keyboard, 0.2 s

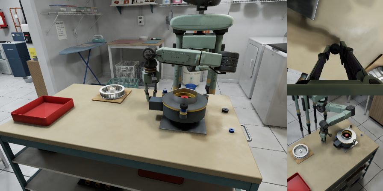R 30 416 876, 0 100 0, -98 0 -19, 27. Base. Camera 456, -1 42 91, 100 3 0

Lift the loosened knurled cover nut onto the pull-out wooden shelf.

> d1 f14 w1 e4 x10
